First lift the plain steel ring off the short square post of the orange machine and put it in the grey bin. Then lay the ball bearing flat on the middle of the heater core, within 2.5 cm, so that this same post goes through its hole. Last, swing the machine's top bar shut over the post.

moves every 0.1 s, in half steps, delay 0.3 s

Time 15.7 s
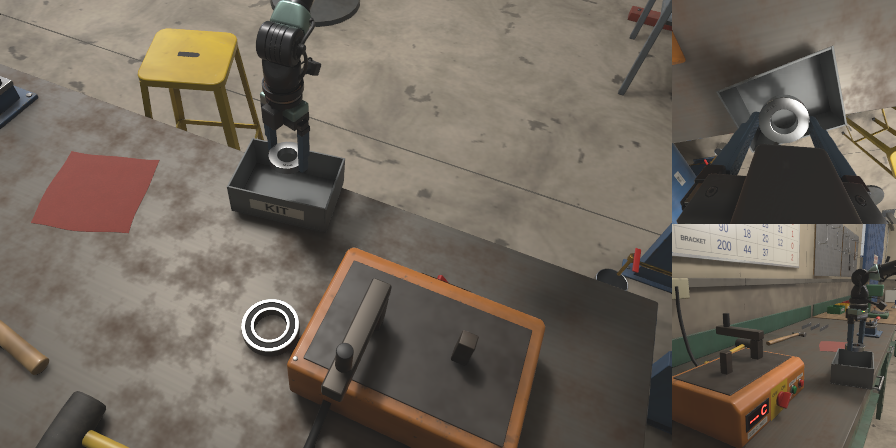C553 R484688429500600499424501565070e517600492

R500498500
hold
hold
R500510500
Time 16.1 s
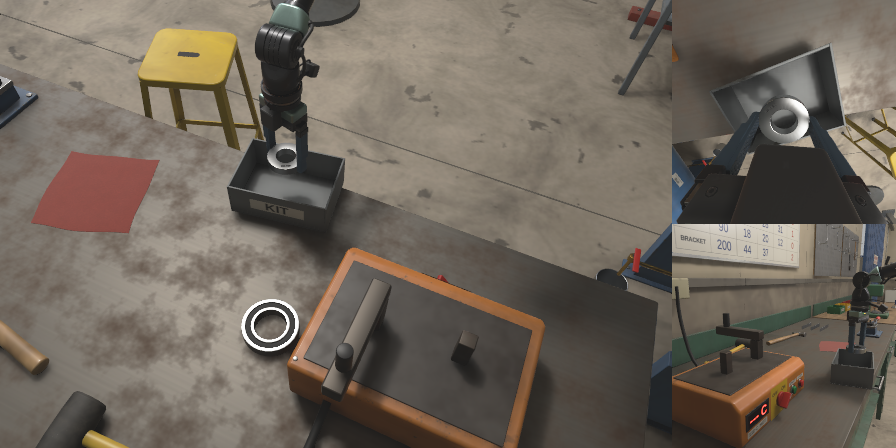C553 R483690429500600500424500565070e517601492

R500524498
R502546496
R501564494
R501568494
R500562498
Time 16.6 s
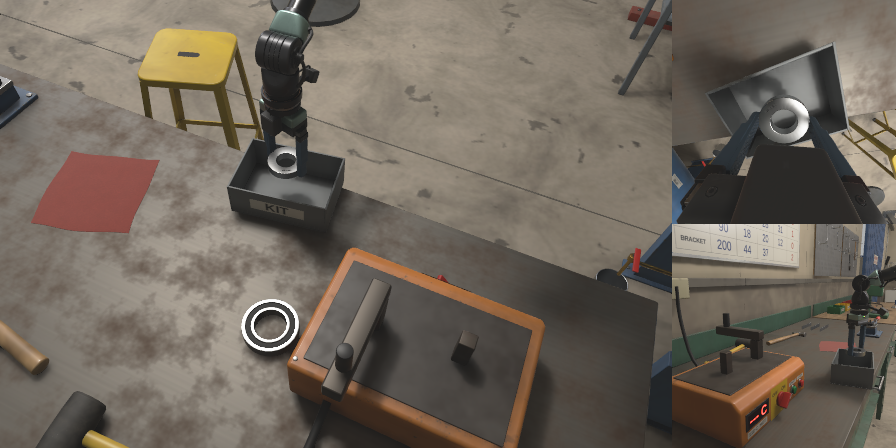C553 R484696429500600500424500565070e516604491

R500548500
R500534500
R500520500
R502512500
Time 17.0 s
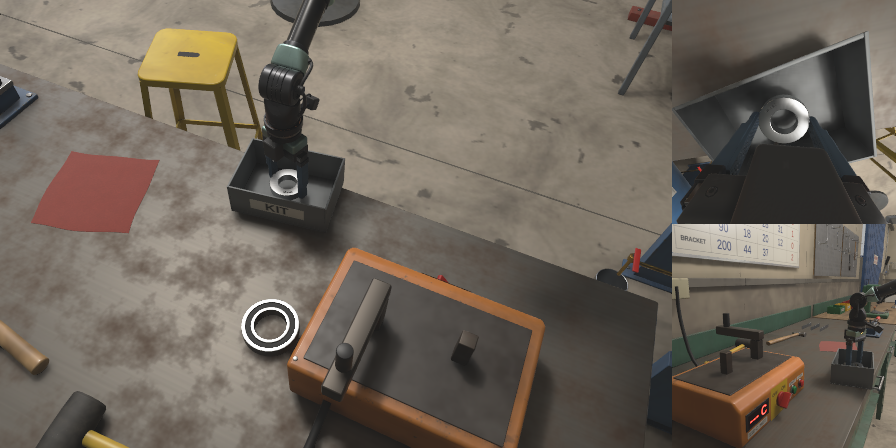C553 R484709428500600500424501565070e515611488

R500504500
R500500500
hold
hold
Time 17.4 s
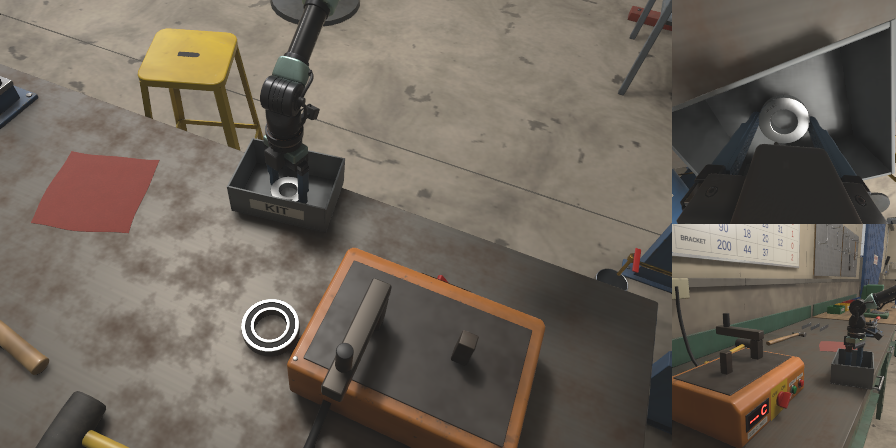C553 R484713428500600500424500565070e515614487

R500500500500500500511
hold
hold
hold
R500492502
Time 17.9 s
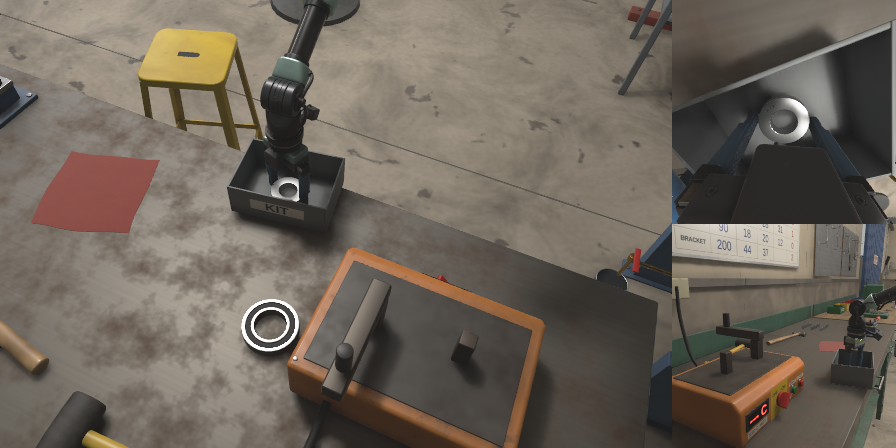C553 R484713428500600500424500565080e515614487

R500478502
R500452500
R502424500
R499410494500500500466
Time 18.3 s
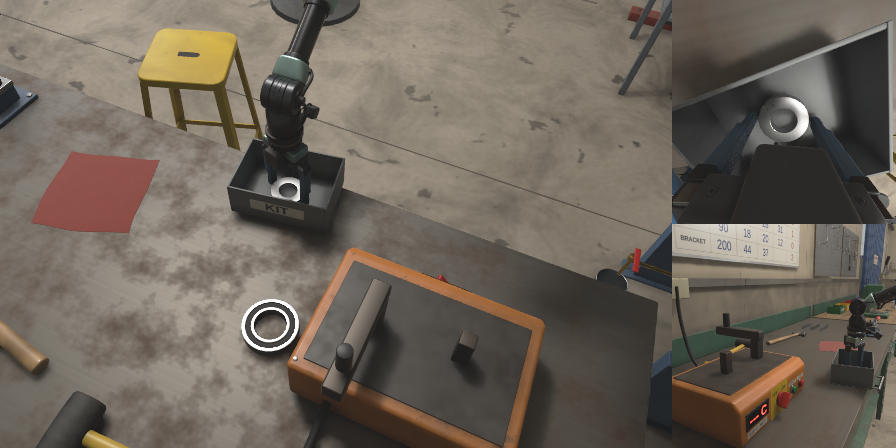C553 R483711428500600500424500565080e515613487

R499414486498500502500
R495430462496500502500
R488450431494502505500
R485470405493504507500
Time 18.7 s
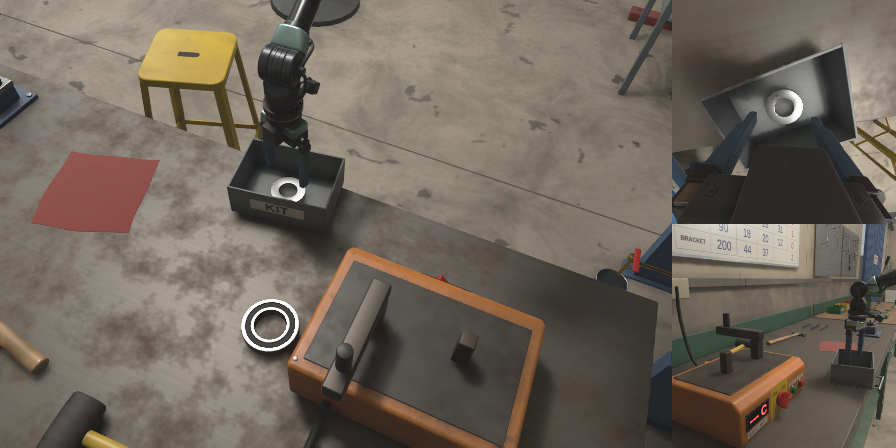C553 R483695428499600499424500565072e516605490

R484488395491504507500
R482502393491502509500
R482510391489502511500
R482518393489504511500
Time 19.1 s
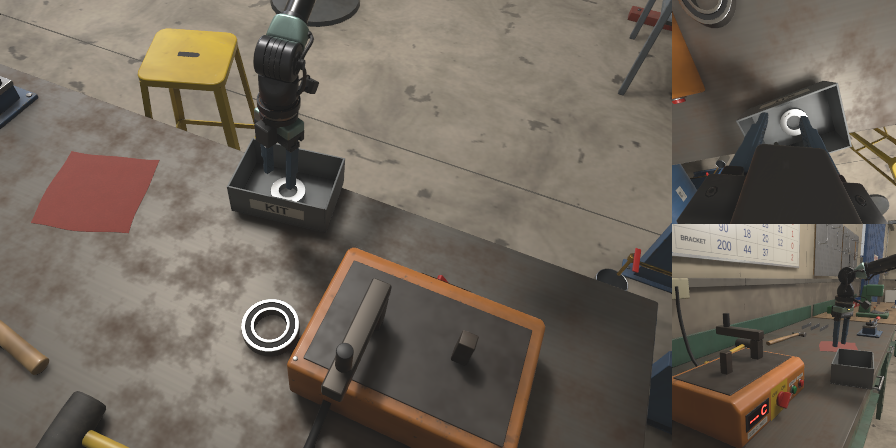C553 R480686408495600494426500567046e512600478

R482524395489504509500
R482528395491504509500
R483532399491502509500
R486536409493502507500
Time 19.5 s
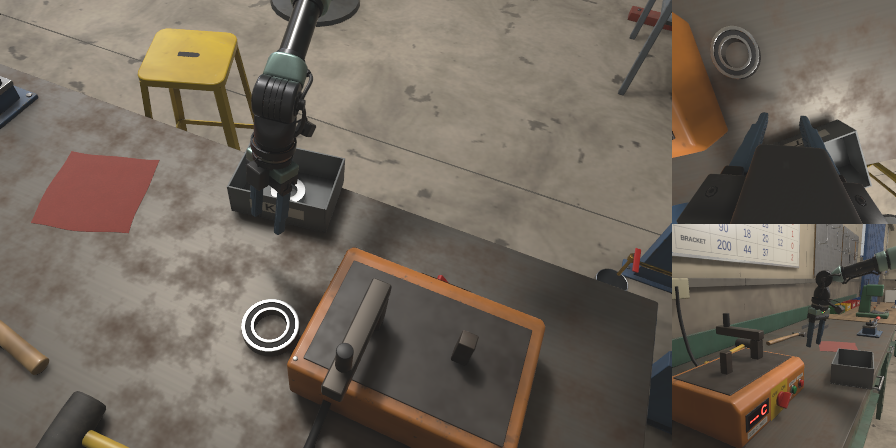C553 R477689384487598486427500569046e510606461

R489536425494502505500
R491528447496500504500
R493518470
R497512486
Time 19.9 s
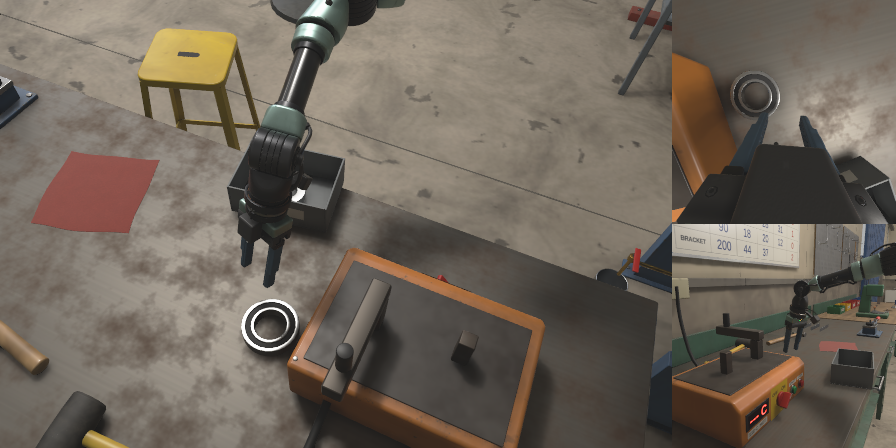C553 R474696366483597482429500570046e511611446

R497506494
R498502498
R500502498
hold
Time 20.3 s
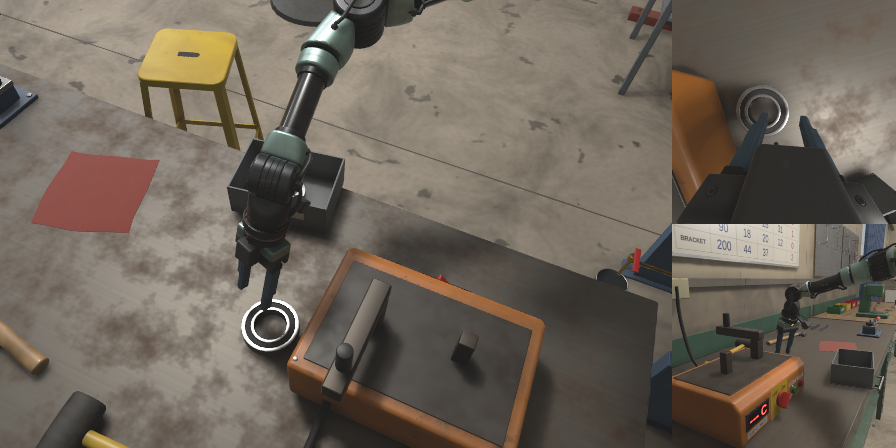C553 R473699359482597481428500570046e514615437

hold
hold
R500510500
R500524500
R500538500
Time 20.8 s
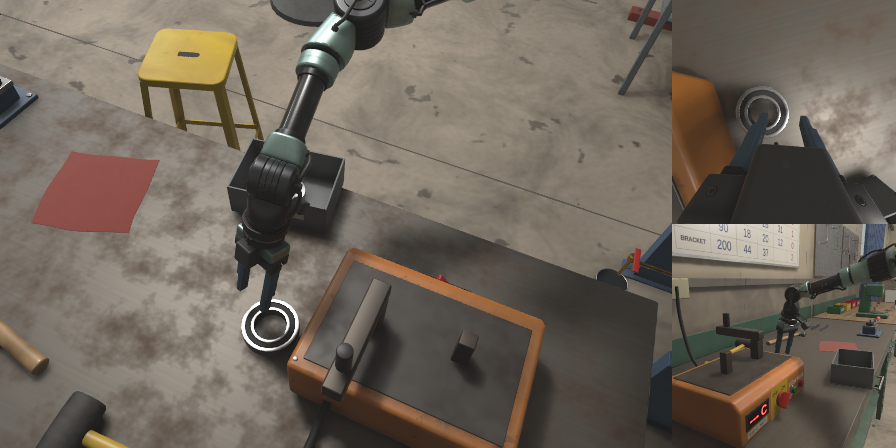C553 R473700359482597481428500570046e514616436

R500546498
R500544498
R500536498
R500526502
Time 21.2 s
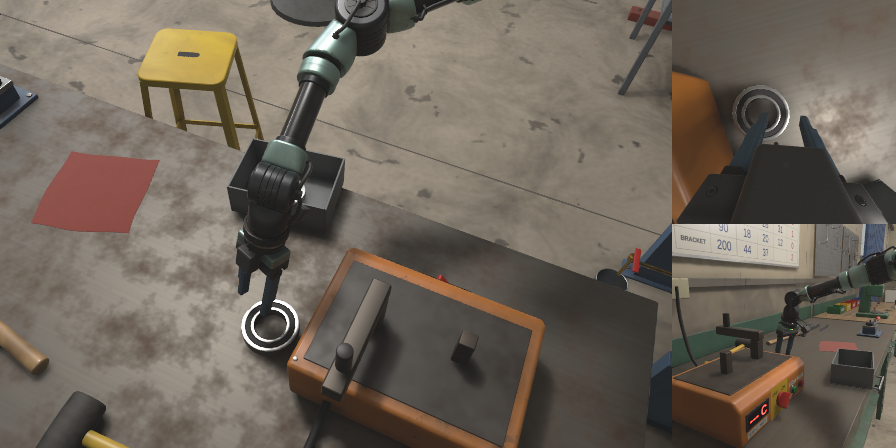C553 R473706359482597481428500570046e516620434

R500516500
R500508500
hold
hold
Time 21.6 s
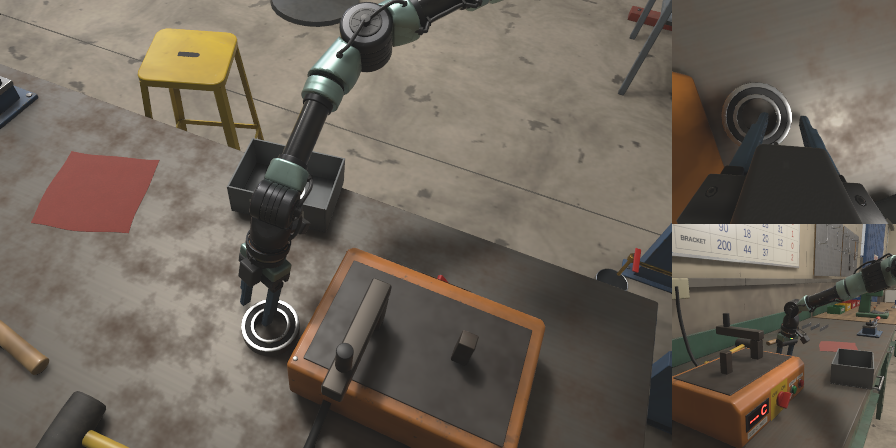C553 R473713359482597481428500570046e518624433

R500498500500500500460
R500498500500500500460
R500500500500500500460
R500500500500500500472
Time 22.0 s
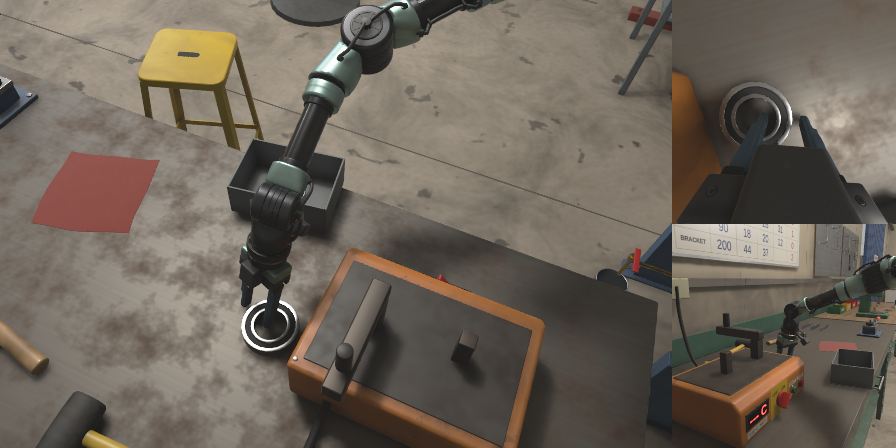C553 R473714359482597481428500570046e518624432

hold
hold
hold
R500490500
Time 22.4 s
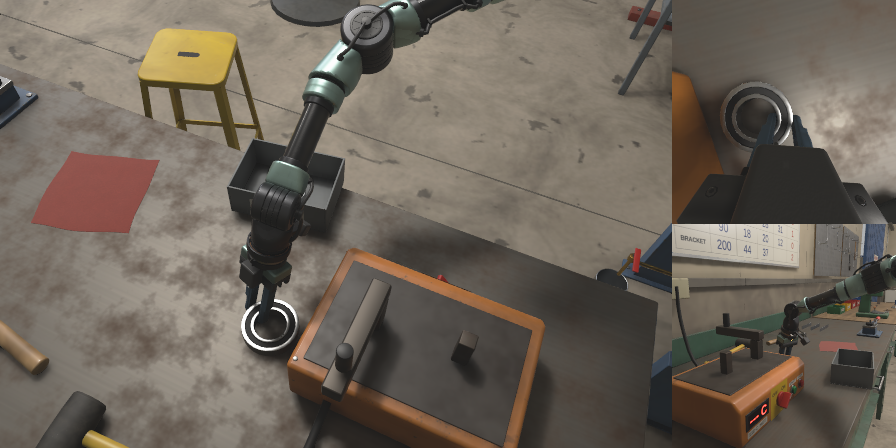C553 R473714359482597481428500570023e518624432

R500480500
R498460498
R500442500
R500424500
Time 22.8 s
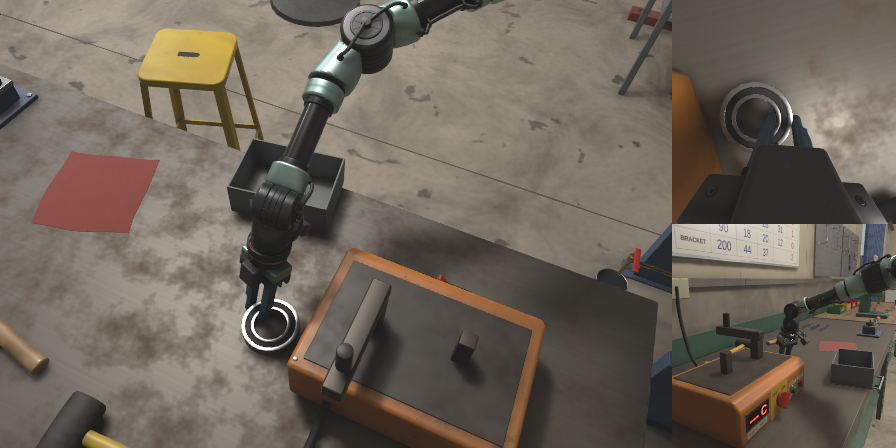C553 R473713359482597482428500570023e518624432

R500420500
R500430500
R502446500
R502464500
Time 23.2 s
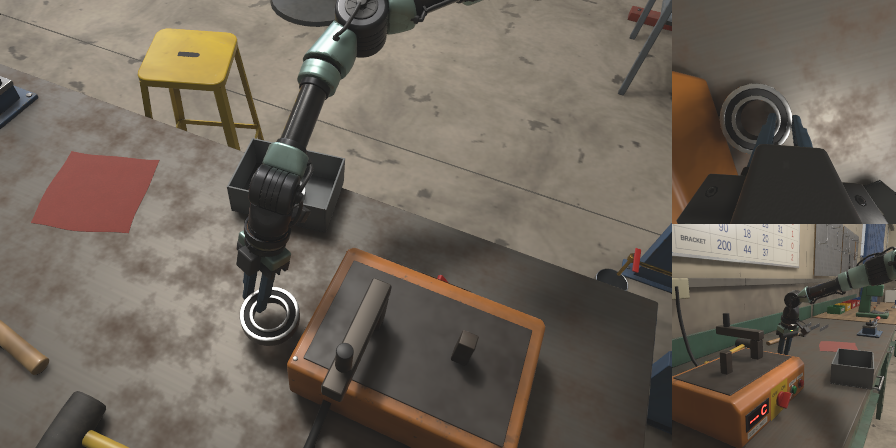C553 R473702359481596482428499570023e515617436

R500480500
R500490498
R500492500
R502494500
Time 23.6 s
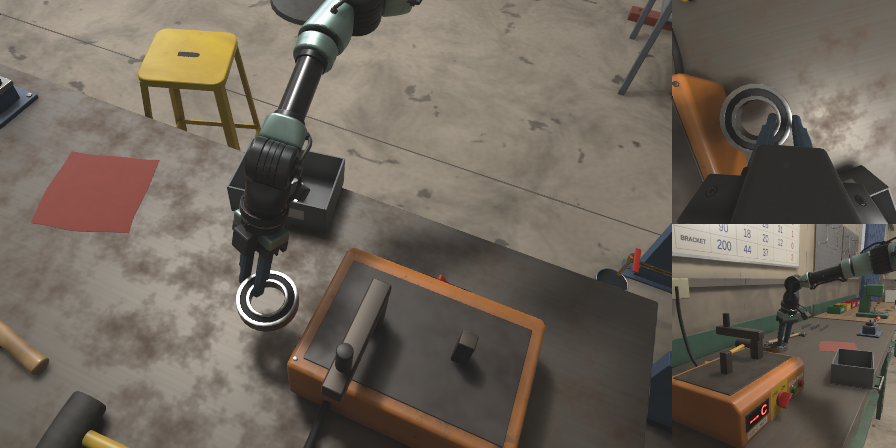C553 R473690359481597482428499570023e513610438

hold
R500496500
hold
R502494500
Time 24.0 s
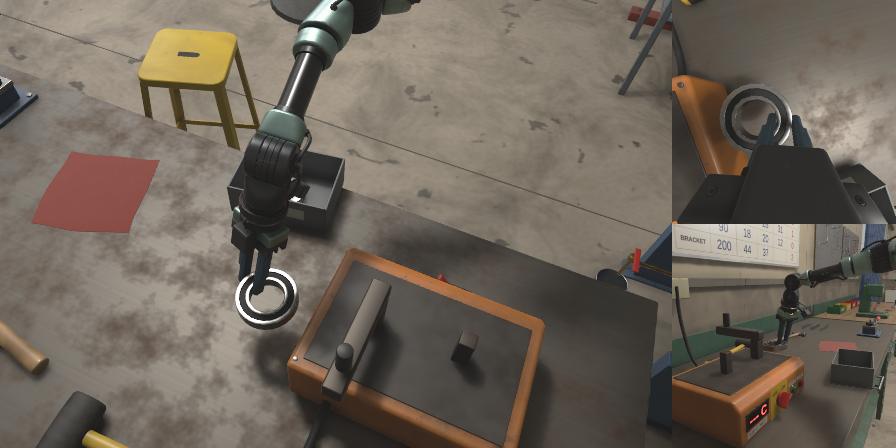C553 R473689359482597482428500570023e513609438

R506482499
R510464497498498498500
R521438492498494498500
R535416487498492500500
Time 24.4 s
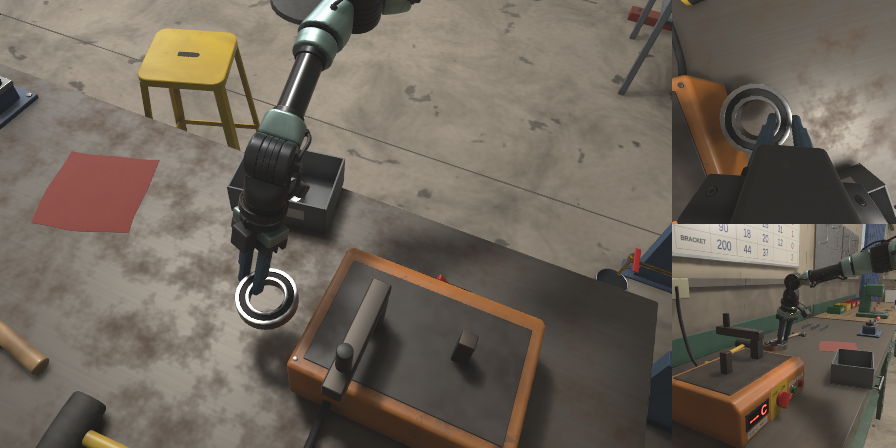C553 R473688359482597482428500570023e513609438

R547408484498490500500
R554410479498488500500
R566416474496488500500
R576426471496486498500
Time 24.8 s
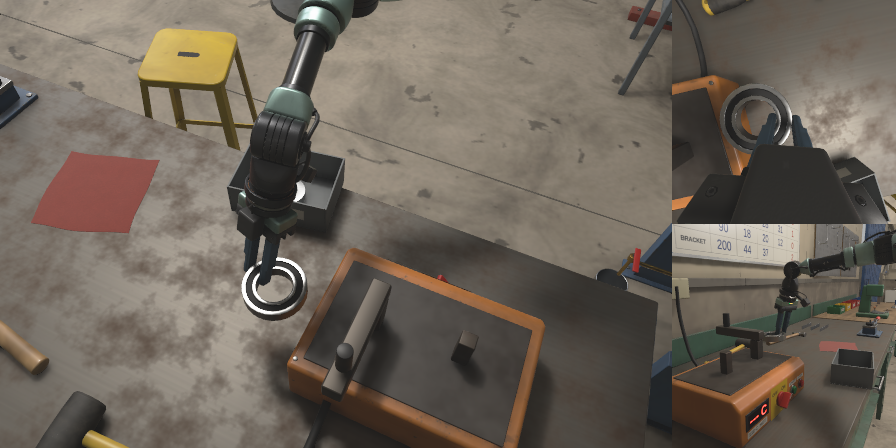C553 R479674357482596480425500566023e512599441

R585440468498486498500
R593454463498486500500
R599470463496486500500
R599486463496486500500
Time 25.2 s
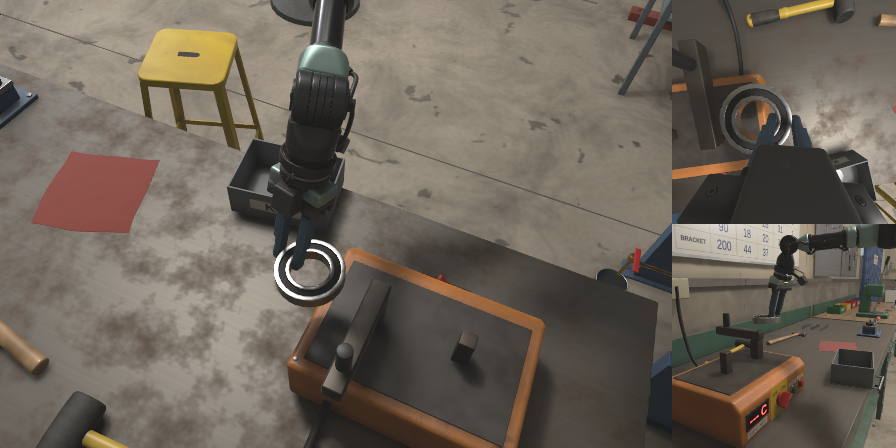C553 R494657351484596476419501558023e514590440

R599502463498486500500
R599514463498488498500
R595530465498488498500
R587542468498490500500
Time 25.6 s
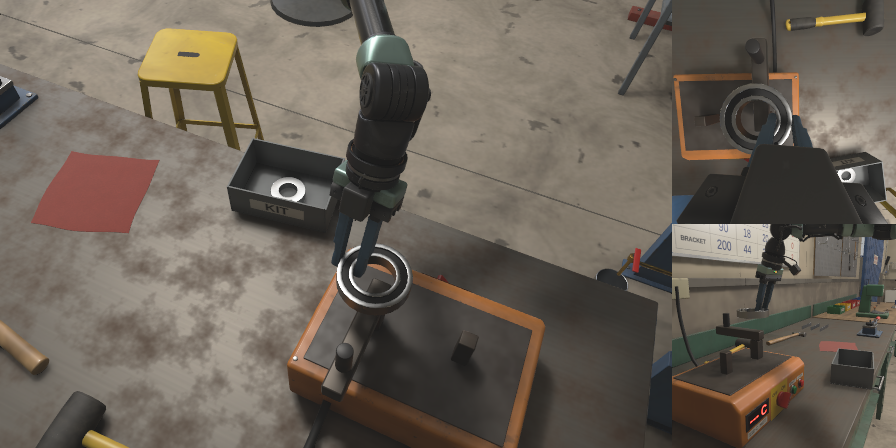C553 R515652342485595473413500549023e517587433

R574544473498494498500
R555542481498496498500
R533530489
R518516494
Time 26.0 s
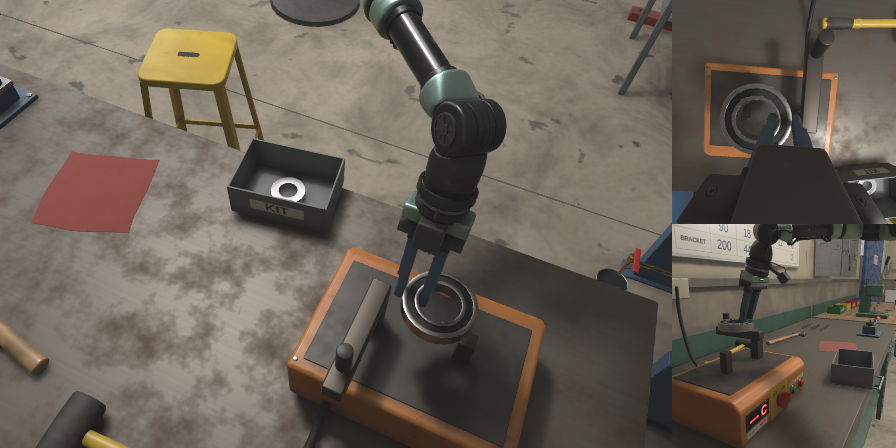C553 R534659335487595472410500543023e520589425

R508506497
R504502500
hold
hold
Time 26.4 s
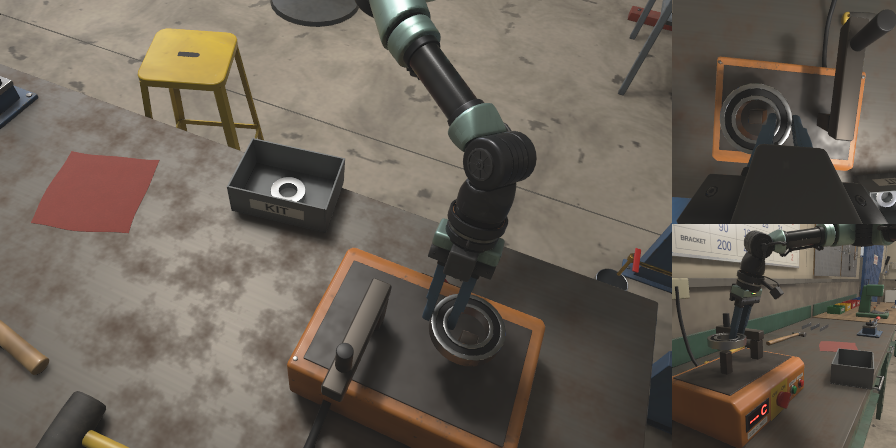C553 R542666332488595471409501541023e523593420

hold
R500506502
R498518502
R498526502502500498500
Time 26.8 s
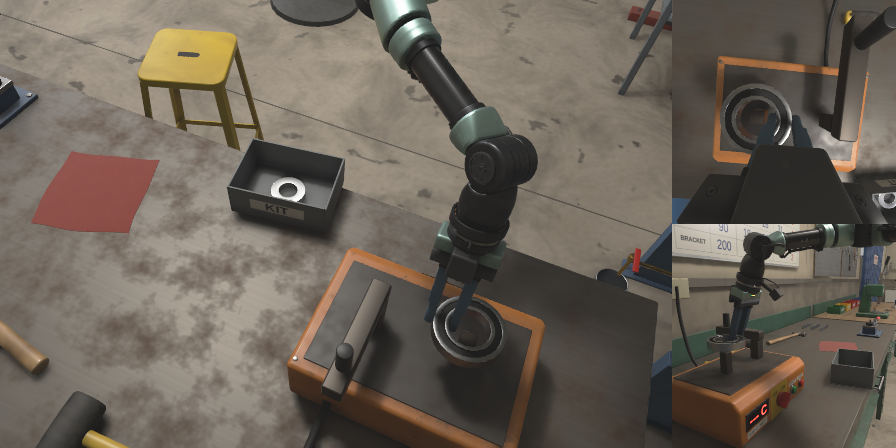C553 R542667332488595471409501541023e523593420

R500532502
R502540500
R502546500498500500500
R500544500
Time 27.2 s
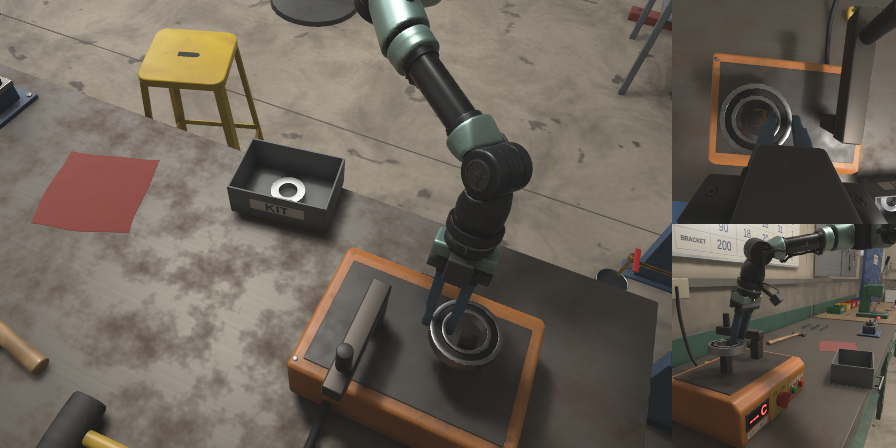C553 R542671332488595472409501541023e523595419

R500536502
R500524502
R500516502
hold
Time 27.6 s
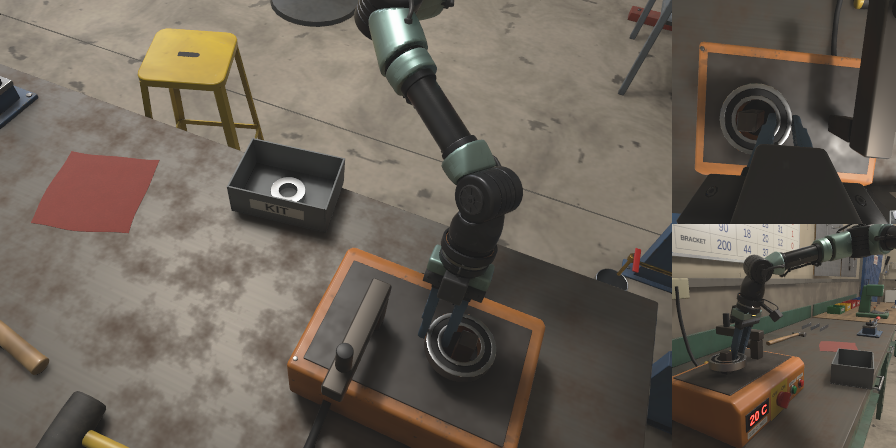C553 R542682332488595472409500541023e523601418

hold
R502504500500500500510
R502504500500500500508
hold
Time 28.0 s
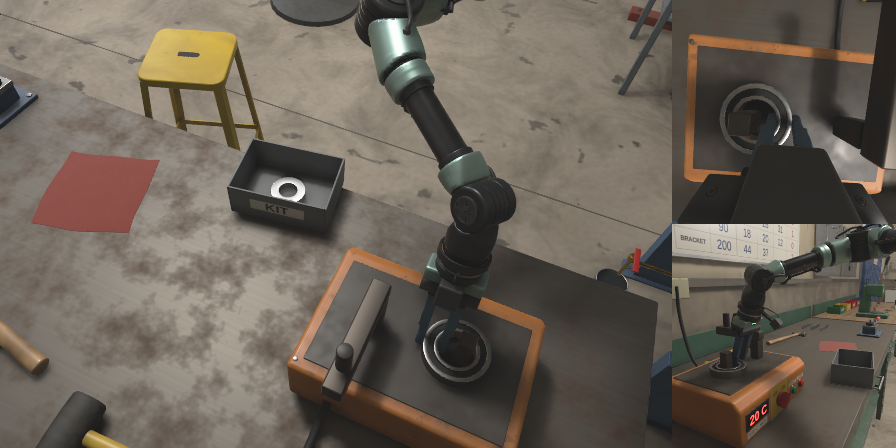C553 R542685333488595472409500541023e523602417

hold
R500498500
R500484500
R500468500
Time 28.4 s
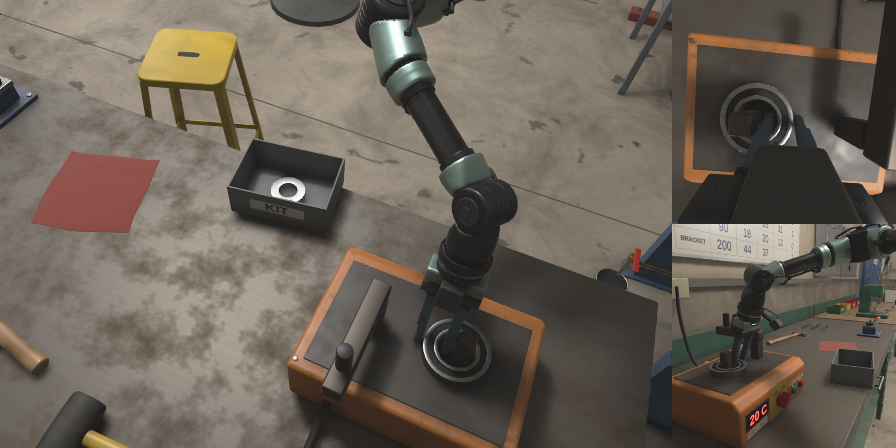C553 R542686332487595472409500541031e523603417

R500448500
R498434500500502500500
R496432498498510502500
R491438495496520504500
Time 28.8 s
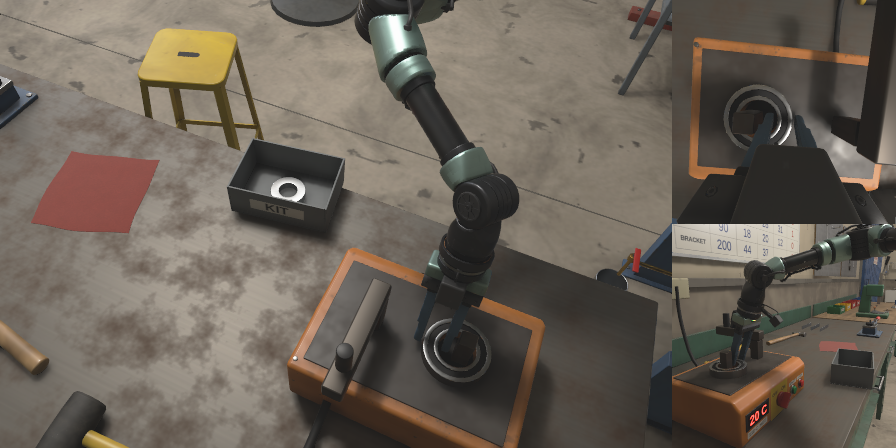C553 R542682332488595471409501541031e523601418

R485448489497528506500
R479458486495534509500e515480485
R476466484495536509500
R474470482495536509526
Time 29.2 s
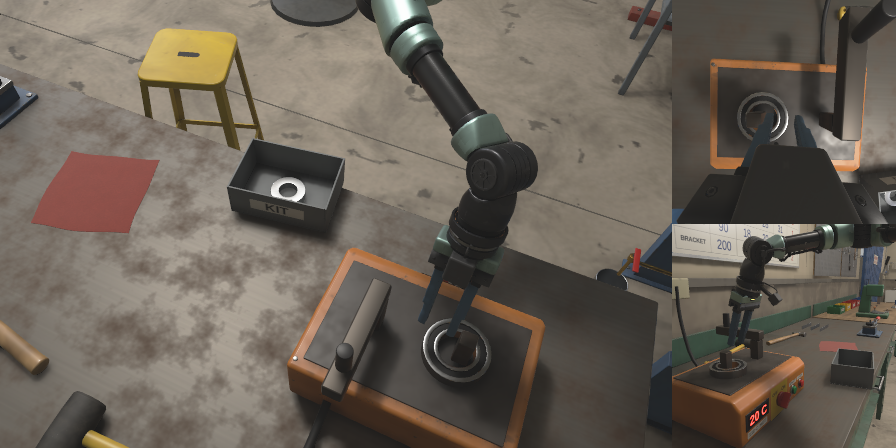C553 R541668332484594471412500548031e523593418

R474474482493534511500
R472476484493534511500
R472478484495536509500
R472480482495536509500
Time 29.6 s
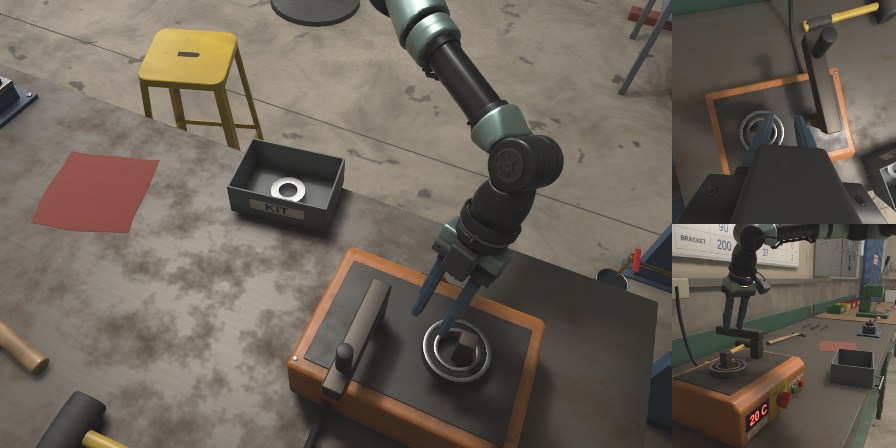C553 R535659328469591474431497572043e529588413

R472480482493534509500
R472480482493534509500
R468480481493534509500
R466482479495534511500
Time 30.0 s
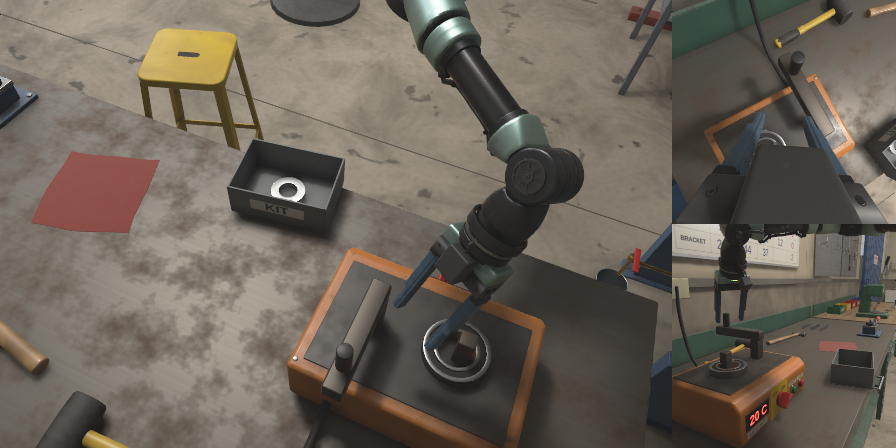C553 R529654324456588480453496588057e534587407

R462486475495534509500
R460488476495530509500
R468494483497516506500
R481502490498504502500
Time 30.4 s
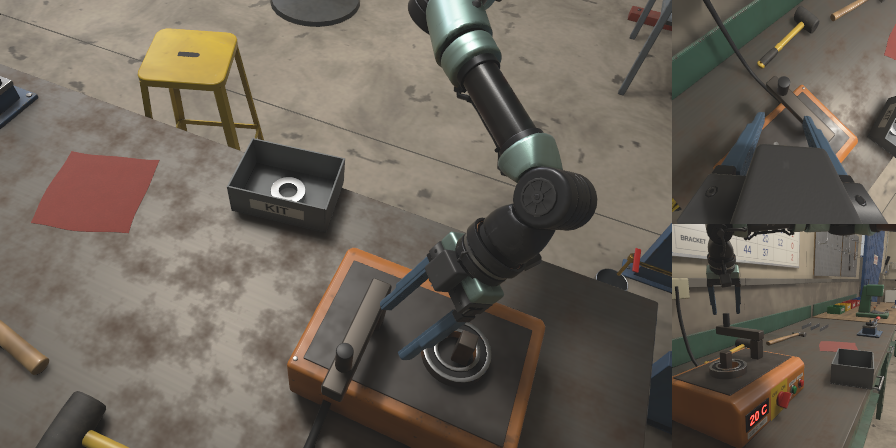C553 R522650320446584490479498598057e544589399

R488504495
R494502497
hold
hold
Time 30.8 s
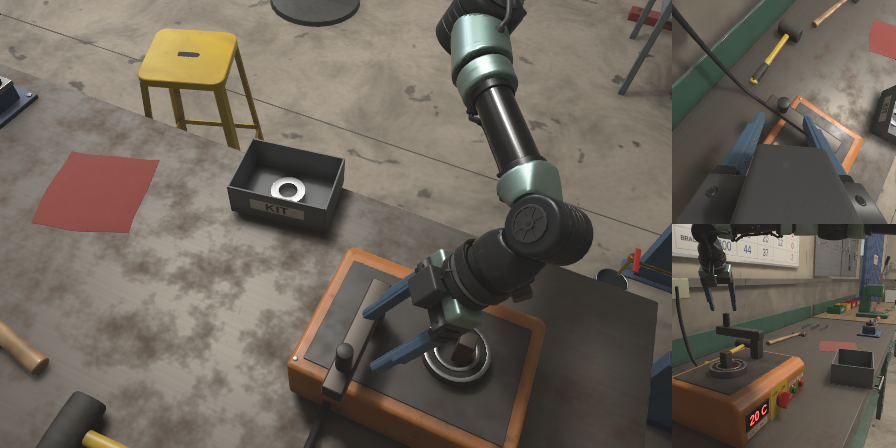C553 R516649317443582494490500599057e548592396

hold
hold
R494508499
R488516499
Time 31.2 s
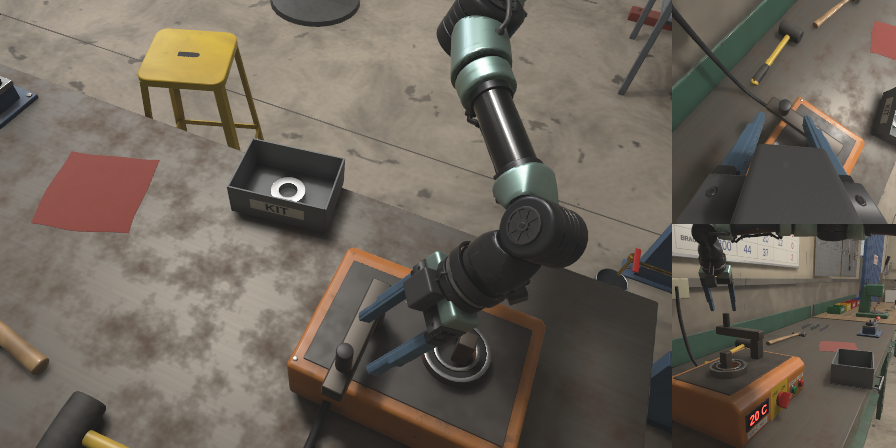C553 R515649316443582494489500599057e548592395

R480528498
R472536497
R474536496
R480528498
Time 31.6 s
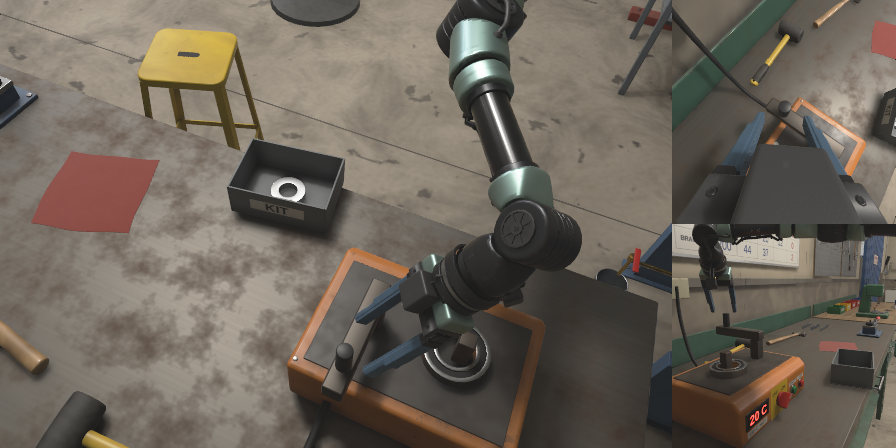C553 R514651316443582494489500599057e548593395

R486520499
R490512499
hold
R500502500
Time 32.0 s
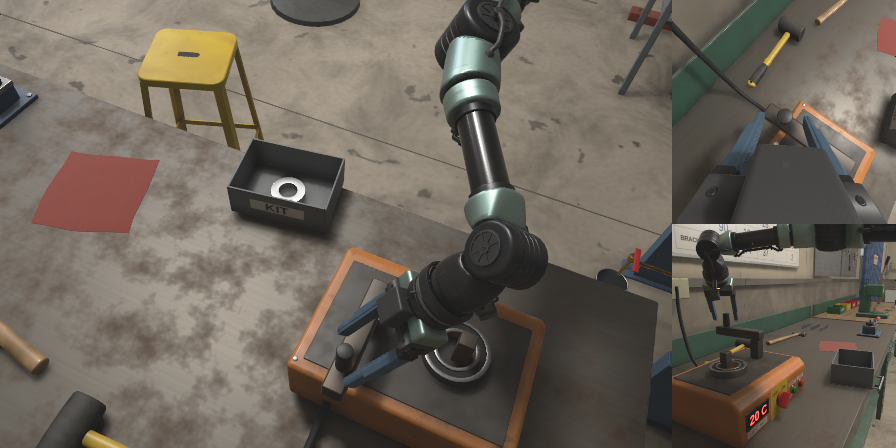C553 R509658316443582494489500599057e549598394

R500502500500500500461
hold
hold
hold
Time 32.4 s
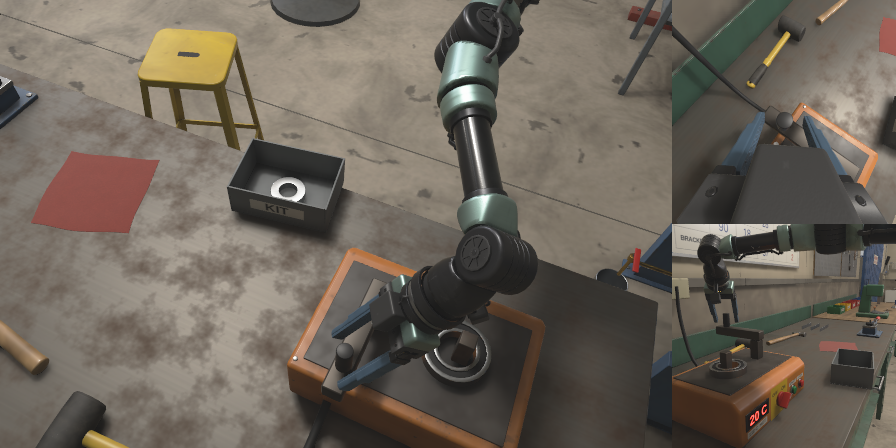C553 R507660316443582494489500599056e549600394

hold
hold
R502500500500498500494
R508500495500492500500
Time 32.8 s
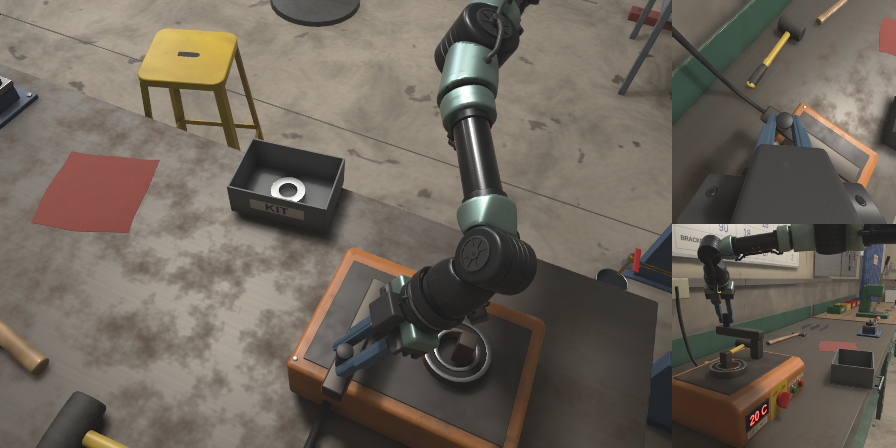C553 R507660316443582494489500599021e549600394

R515500493500484500500
R525500490500474500500
R533500489500468500500
R535500491500466500500
R537500493500464500500
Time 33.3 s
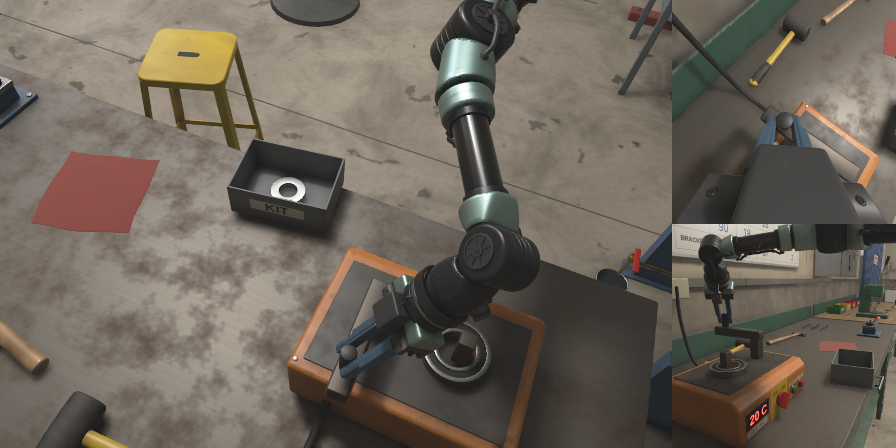C553 R509660315443582490483500599021e547599395

R538500495500464500500
R538500497500466500500
R536500501500466500500
R536500503500466500500
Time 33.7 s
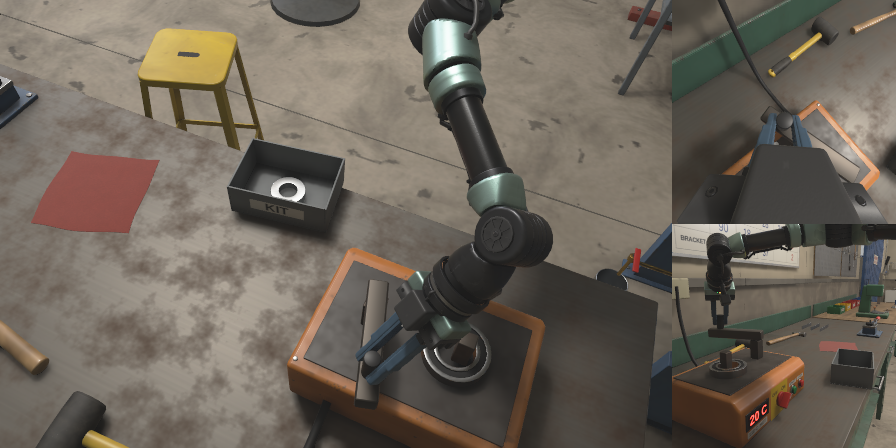C553 R518660312448582474455500589021e538593402

R537500507502466498500
R537500509502466498500
R535500511500466500500
R535500513500466500500
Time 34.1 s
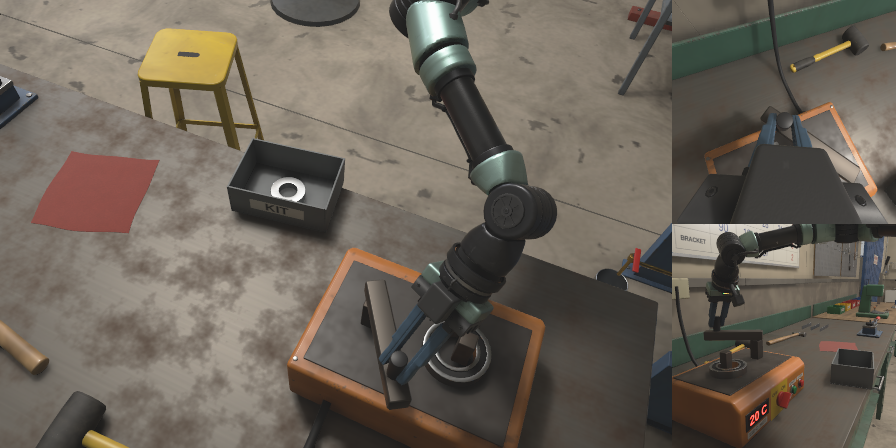C553 R526660313457581461433500575021e532590408

R533500515500466500500
R532500517500466500500
R530500519500466500500
R530500519502466500500
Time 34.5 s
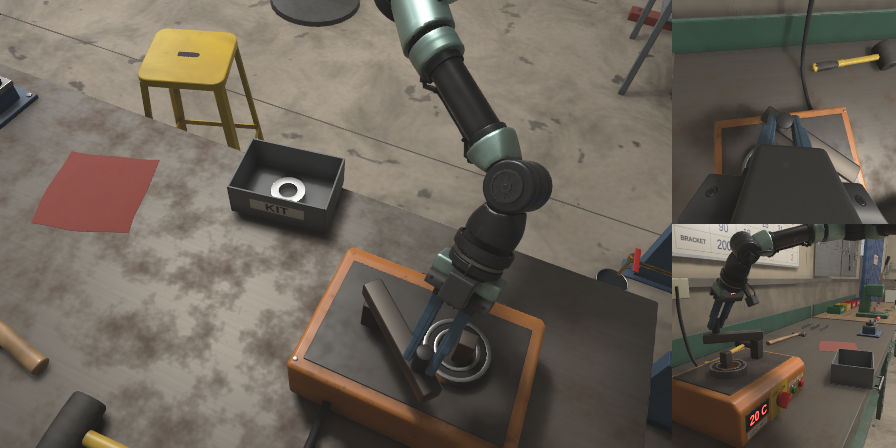C553 R533660315467582453418500557021e528589413

R528500522502466500500
R528500524500464500500
R526500526500464500500
R525500528500466500500
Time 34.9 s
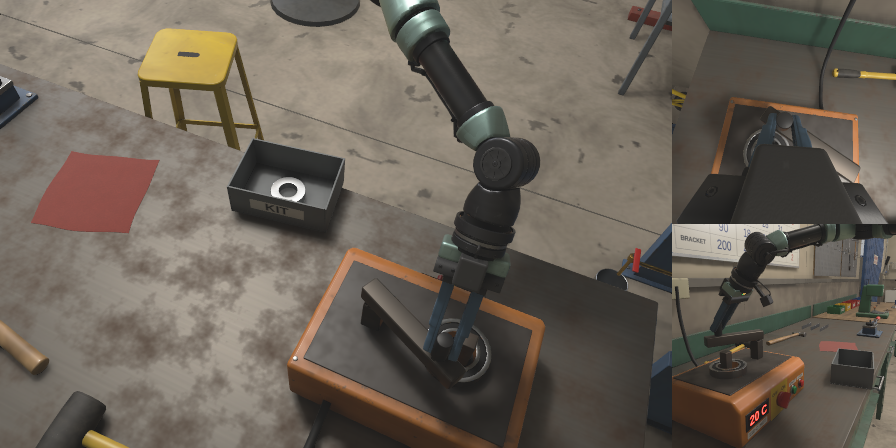C553 R540660319481582446406500534021e524588420

R518502524500472500500
R514502521500476500500
R509502515500482500500
R507502509500490500500
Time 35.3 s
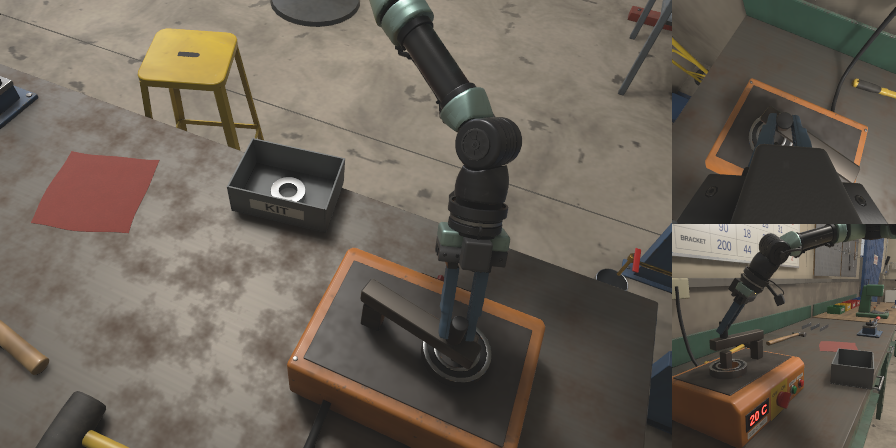C553 R546660325496582443400500507021e519587427

R505502506500494500500
R502502504500496500500
hold
R502502500502498500500
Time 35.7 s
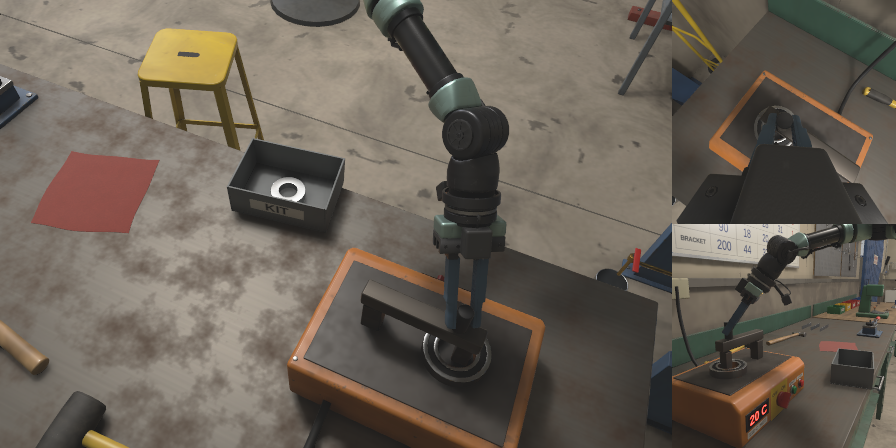C553 R548660328504582442400500494021e517587431

R502502502502496500500
R502502502500496500500
hold
R502502502500498500500
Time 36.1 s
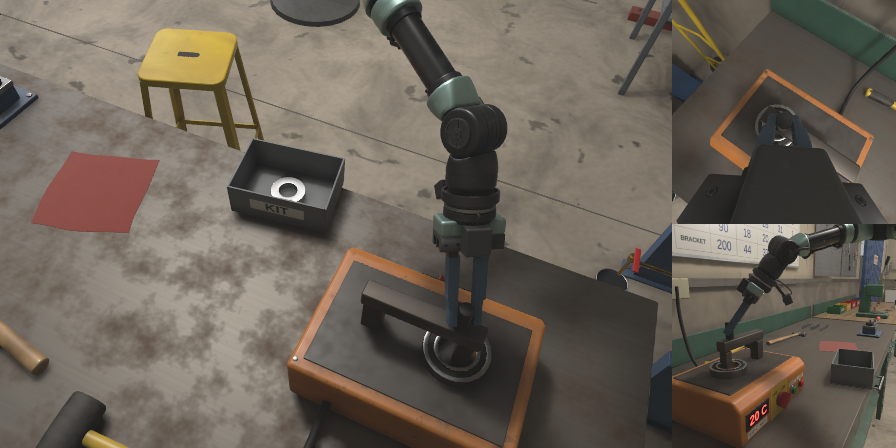C553 R549660329505582443400500492021e517588432

hold
hold
R500500500500500500500
hold
hold
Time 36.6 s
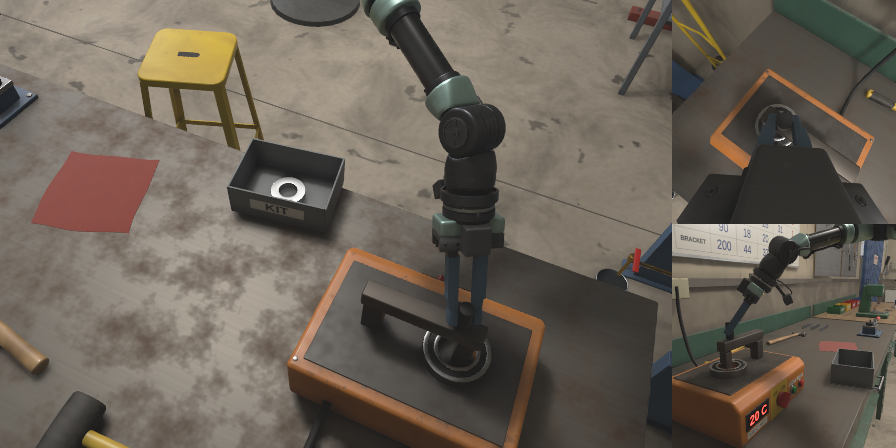C553 R549660329506582443400500490021e517588432

hold
hold
hold
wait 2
R500500500500500500523
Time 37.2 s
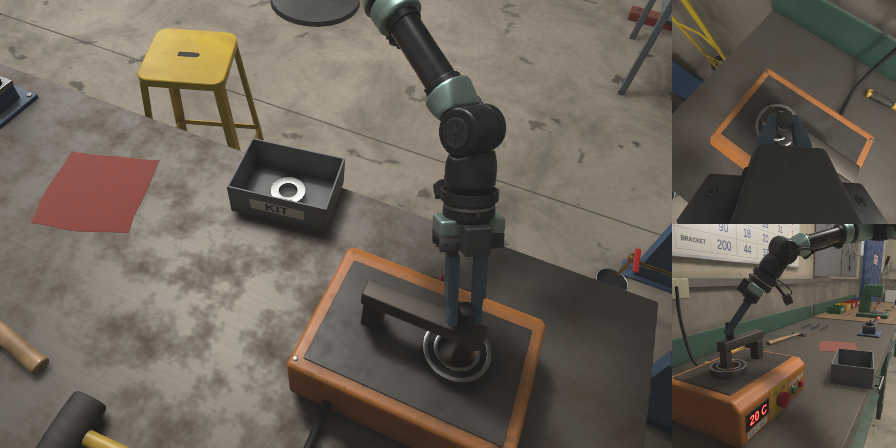C553 R549660329505582443400500491021e517588432

hold
hold
hold
R500498502500500500536
R501492508500498500500
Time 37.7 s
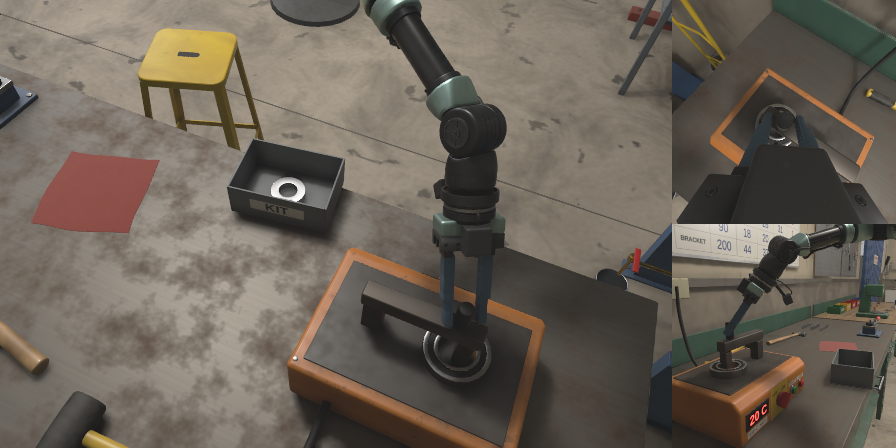C553 R549660329505582443400500491044e517588432

R499480516
R499462528500498500500
R495446537
R495434535e496472543
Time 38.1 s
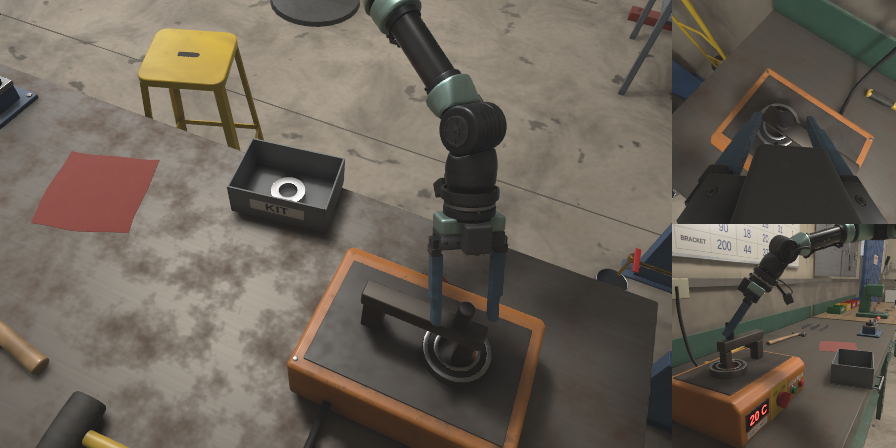C553 R549659330506582443401500490073e517587433

R499432528e493490537
R500440518e496494524
R499452506e501490512
R498468502e500496504
